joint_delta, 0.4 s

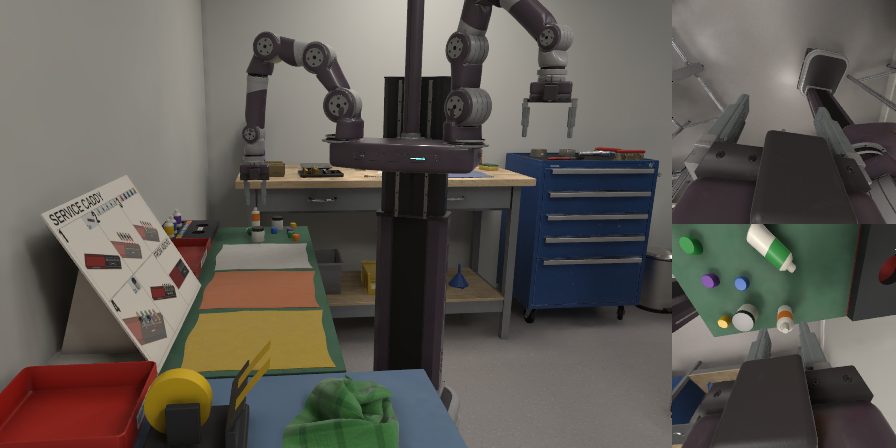R joints 84 29 37 108 -3 6 -109, 89 -487 98, 0 0 -100, 46 -89 0, 42. L joints 56 -6 9 127 0 49 -57, 201 403 355, 0 1 -100, -1 -100 -1, 94. Torso joints 841. Base. Camera 1664 392 431, -91 -34 -22, -35 94 1

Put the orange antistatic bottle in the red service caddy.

R500507503494496494503500 B500500500
